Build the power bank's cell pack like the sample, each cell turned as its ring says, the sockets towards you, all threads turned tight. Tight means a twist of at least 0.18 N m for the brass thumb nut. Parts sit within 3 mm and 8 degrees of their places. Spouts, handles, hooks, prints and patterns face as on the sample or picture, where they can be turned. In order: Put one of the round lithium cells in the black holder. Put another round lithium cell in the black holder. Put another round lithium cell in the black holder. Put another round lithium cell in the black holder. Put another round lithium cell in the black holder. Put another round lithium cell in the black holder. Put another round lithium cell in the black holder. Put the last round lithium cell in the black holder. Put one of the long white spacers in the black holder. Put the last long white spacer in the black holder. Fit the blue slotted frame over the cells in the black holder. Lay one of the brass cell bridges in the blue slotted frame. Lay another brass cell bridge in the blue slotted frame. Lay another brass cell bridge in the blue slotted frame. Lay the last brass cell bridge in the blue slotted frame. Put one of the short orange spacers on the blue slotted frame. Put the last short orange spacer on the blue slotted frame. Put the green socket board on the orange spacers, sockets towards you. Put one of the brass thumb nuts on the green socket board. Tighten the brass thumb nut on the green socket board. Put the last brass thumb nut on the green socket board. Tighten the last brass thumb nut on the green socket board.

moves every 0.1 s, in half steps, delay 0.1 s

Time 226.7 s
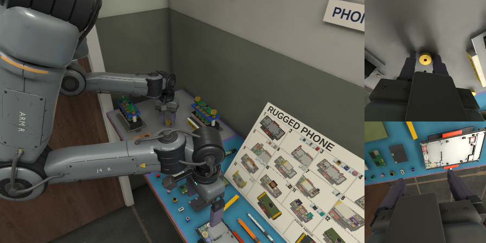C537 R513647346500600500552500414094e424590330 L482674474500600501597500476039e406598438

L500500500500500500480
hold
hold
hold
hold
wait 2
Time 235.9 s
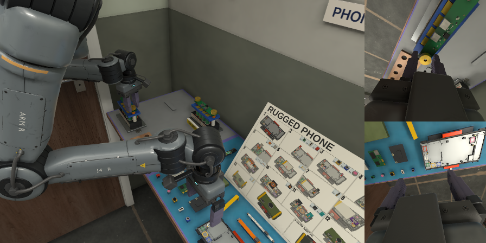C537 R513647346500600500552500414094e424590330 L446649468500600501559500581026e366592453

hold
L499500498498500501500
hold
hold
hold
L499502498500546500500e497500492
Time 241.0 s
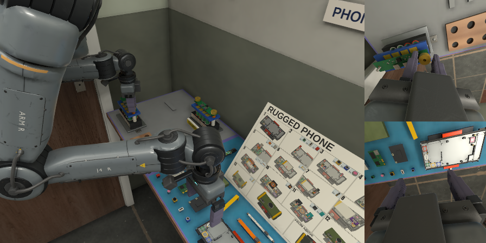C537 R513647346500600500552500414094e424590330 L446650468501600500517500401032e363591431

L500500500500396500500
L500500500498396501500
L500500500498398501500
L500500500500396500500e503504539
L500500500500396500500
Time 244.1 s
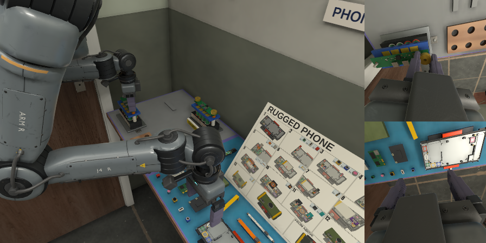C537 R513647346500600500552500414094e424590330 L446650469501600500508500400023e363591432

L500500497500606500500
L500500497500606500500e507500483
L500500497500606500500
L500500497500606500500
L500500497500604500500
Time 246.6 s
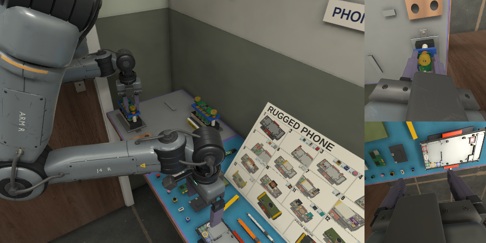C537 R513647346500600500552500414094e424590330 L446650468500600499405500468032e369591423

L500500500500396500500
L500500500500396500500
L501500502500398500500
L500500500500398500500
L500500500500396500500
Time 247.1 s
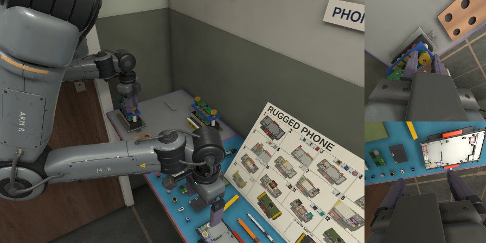C537 R513647346500600500552500414094e424590330 L446650468501600500477500403032e365591428

L500500500500396500500
L501500502500396500500
L500500500500398500500
L500500500500398500500
L500500500500396500500
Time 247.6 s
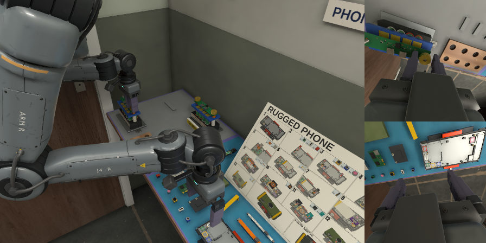C537 R513647346500600500552500414094e424590330 L446650468501600501569500428032e363591436

L500498500500396500500e506504543
L500500500498396501500
L500500500498398501500
L499500498500398500500
L500500500500396500500
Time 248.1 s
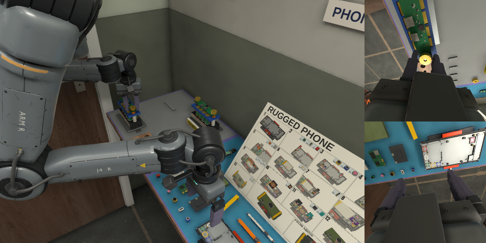C537 R513647346500600500552500414094e424590330 L446650468500600501598500520032e364592446

L500500500500396500500
L500500500500404500482
L500500500500438500500
L500500500500474500500
hold
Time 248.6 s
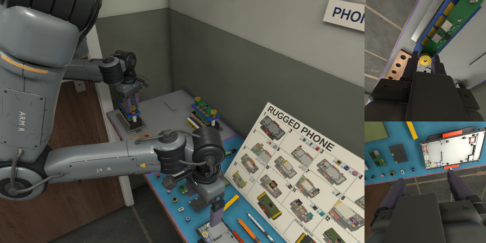C537 R513647346500600500552500414094e424590330 L446650468500600501555500583030e366592453

hold
hold
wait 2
L499500498498546501500
L499500498498592501500
L499500498500604500500
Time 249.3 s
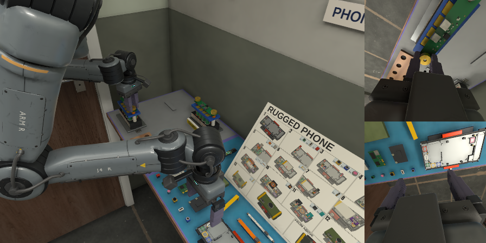C537 R513647346500600500552500414094e424590330 L446650469500600501566500575024e366592452

L499500498500606500500
L499500498501606502500
L499500498501606502500
L499500498498608501500
L499500498498606501500
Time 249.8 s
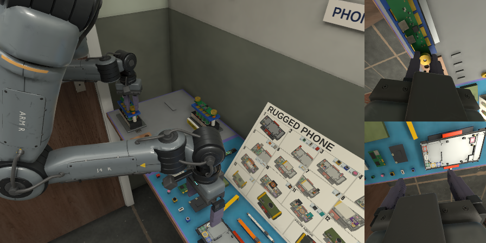C537 R513647346500600500552500414094e424590330 L446650469500600501599500484024e363592443

L499500498500606500500
L499500498500606500500
L499500498500606500500
L499500498500608500500
L499500498500608500500
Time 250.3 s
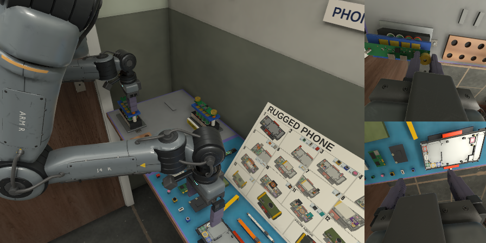C537 R513647346500600500552500414094e424590330 L446650469501600500538500408024e363591434

L499500498500606500500
L499500498500606500500
L499500498500606500500
L499500498500606500500
L499500498500608500500e511502485
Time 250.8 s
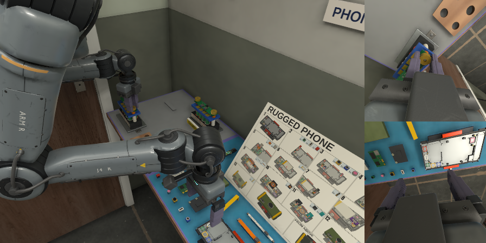C537 R513647346500600500552500414094e424590330 L446650469501600500441500419024e366591426

L499500498500608500500
L499500498500608500500
L499500498500606500500
L499500498500606500500
L499500498500606500500
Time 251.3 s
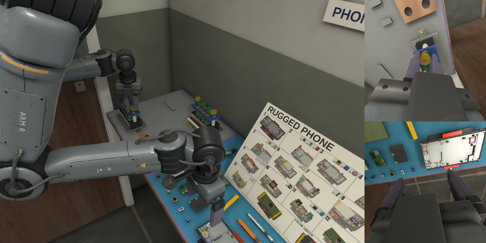C537 R513647346500600500552500414094e424590330 L446650469500600500400500509024e370592422

L499500498500606500500
L499500498500606500500
L499500498500600500510
L499500498498564501508
L499500498498524501500
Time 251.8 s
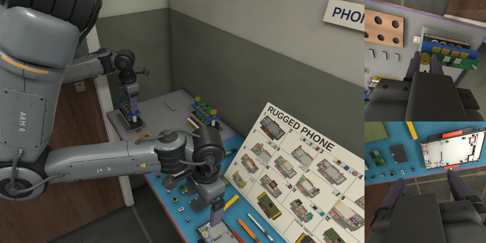C537 R513647346500600500552500414094e424590330 L446650469500600500454500589024e377592418

L499500498500496500500
L499500498500474500500
L500500500500440500500
L501500502500410500500
L500500500500398500500
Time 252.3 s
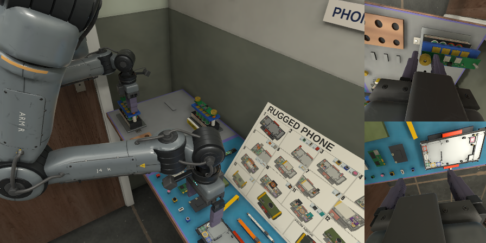C537 R513647346500600500552500414094e424590330 L446650468500600500443500582032e376592418

L500500500500396500500
L500500500500396500500
L500500500500396500500
L500500500500398500500
L500500500500398500500e474496526
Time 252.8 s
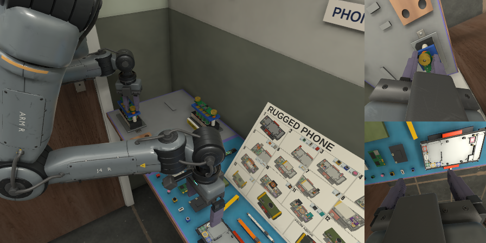C537 R513647346500600500552500414094e424590330 L446650468500600499400500497032e370591421

L500500500500396500500
L500500500500396500500
L503500500500396500500
L501500502500398500500
L500500500500398500500
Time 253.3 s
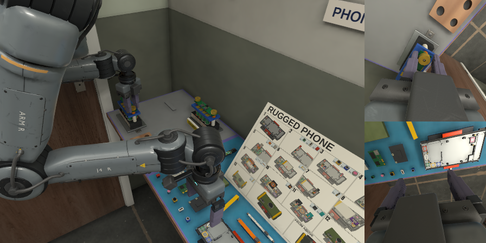C537 R513647346500600500552500414094e424590330 L446650468501600499449500414032e365591428

L500500500500398500500
L500500500500396500500
L500500500500396500500
L500500500498398501500
L500500500498398501500
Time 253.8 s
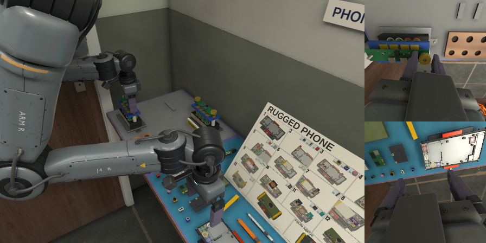C537 R513647346500600500552500414094e424590330 L446650468501600501545500411032e363591435

L500498500500396500500
L500500500500396500500
L500500500500396500500
L500500500500396500500
L500500500498398501500
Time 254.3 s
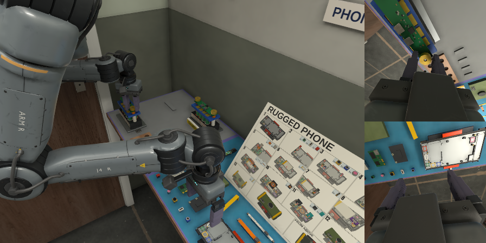C537 R513647346500600500552500414094e424590330 L446650468500600501600500491032e363592444

L500500500498398501500
L500500500500396500500
L500500500500404500482
L500500500500438500500
L500500500501474502500
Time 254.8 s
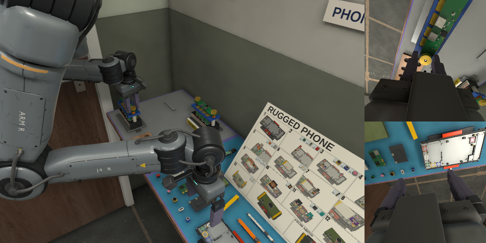C537 R513647346500600500552500414094e424590330 L446650468500600500564500577032e366593452

hold
hold
hold
hold
hold
L499500498498546501500
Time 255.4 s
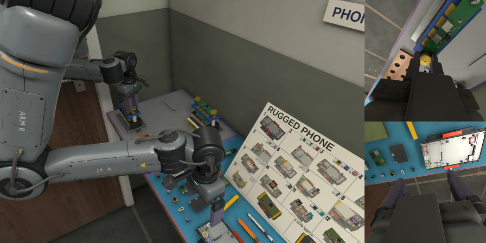C537 R513647346500600500552500414094e424590330 L446650469499600501554500584025e367592454

L499500498498592501500
L499500498500604500500
L499500498500606500500
L499500498498608501500
L499500498498606501500
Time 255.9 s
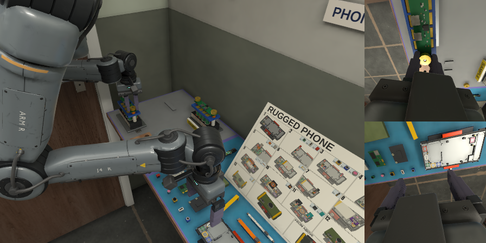C537 R513647346500600500552500414094e424590330 L446650469500600501599500515025e364592447

L499500498500606500500
L499500498500608500500
L499500498500606500500
L499500498500606500500
L499500498500606500500
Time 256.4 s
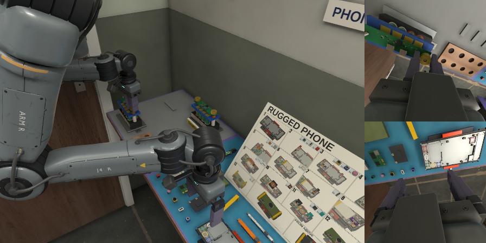C537 R513647346500600500552500414094e424590330 L446650469501600501564500423025e363591437

L499500498500606500500
L499500498500606500500
L499500498500606500500e506500484
L499500498500606500500
L499500498500606500500
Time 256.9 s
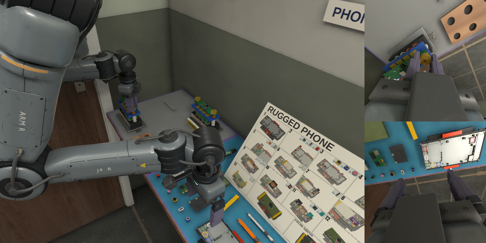C537 R513647346500600500552500414094e424590330 L446650469501600500468500405025e364591430

L499500498500606500500
L499500498500606500500
L499500498500606500500
L499500498500606500500
L499500498500606500500
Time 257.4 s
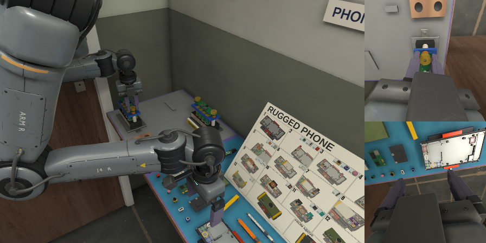C537 R513647346500600500552500414094e424590330 L446650469500600499402500479025e368591424

L499500498500606500500
L499500498500606500500
L499500498500606500500
L499500498500604500500
L499500498500598500510
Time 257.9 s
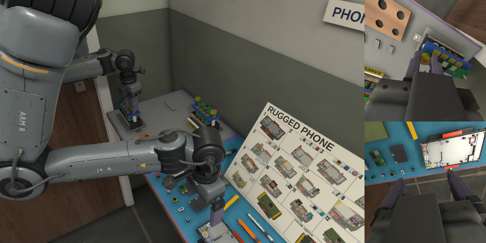C537 R513647346500600500552500414094e424590330 L446650469499600500431500572025e374592420

L499500498500564500507
L499500498500524500500
L499500498500496500500
L499500498500474500500
L501500502500440500500
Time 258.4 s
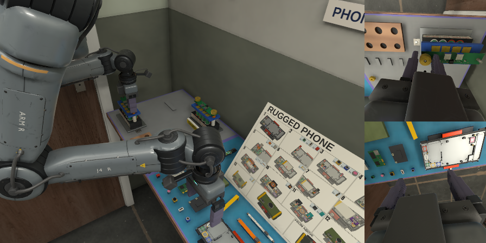C537 R513647346500600500552500414094e424590330 L446650468499600500459500591032e377592418

L501500502500410500500
L500500500500398500500
L500500500500396500500
L500500500500396500500
L500500500500396500500
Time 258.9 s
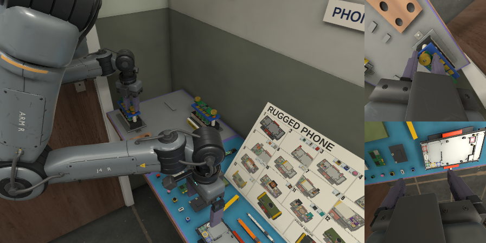C537 R513647346500600500552500414094e424590330 L446650468500600499404500527032e372592420

L500500500500396500500
L500500500500396500500
L500500500500398500500
L500500500500398500500
L500500500500396500500
